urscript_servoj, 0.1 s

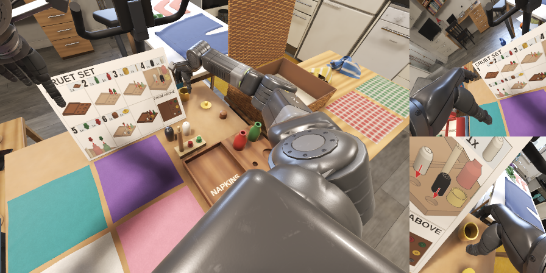R joints 52 53 -43 65 54 -55 17, 601 -493 83, -1 1 -100, 98 -21 -1, 74, tips 15 2 124, 24 91 126, 6 91 125, -10 40 66, -21 39 60. L joints 87 1 -57 83 41 -108 61, 533 -53 344, -1 0 -100, -100 0 1, 96, tips 15 12 123, 21 -106 124, 4 -106 125, -13 -107 122, -28 -104 102. Torso joints 288. Base. Head -46 52. Camera 67 -57 609, 40 -44 -80, -72 -70 3
servoj([0.9156, 0.9266, -0.7582, 1.1306, 0.9452, -0.9679, 0.3005]) # right
rq_move(59) # right
set_thumb([0.015, 0.002, 0.124]) # right
set_index([0.024, 0.091, 0.126]) # right
set_middle([0.006, 0.091, 0.125]) # right
set_ring([-0.010, 0.040, 0.066]) # right
set_little([-0.021, 0.039, 0.060]) # right
servoj([1.5188, 0.0227, -0.9988, 1.4527, 0.7222, -1.8826, 1.0625]) # left
rq_move(0) # left
set_thumb([0.015, 0.012, 0.123]) # left
set_index([0.021, -0.106, 0.124]) # left
set_middle([0.004, -0.106, 0.125]) # left
set_ring([-0.013, -0.107, 0.122]) # left
set_little([-0.028, -0.104, 0.102]) # left
set_torso([0.288])
set_base([0.000, 0.000, 0.0000])
set_head([-0.8010, 0.8995])

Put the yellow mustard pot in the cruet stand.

servoj([0.9054, 0.9131, -0.7612, 1.1115, 0.9335, -0.9416, 0.3004]) # right
set_index([0.024, 0.091, 0.125]) # right
set_middle([0.006, 0.092, 0.125]) # right
set_base([0.000, 0.000, 0.0001])
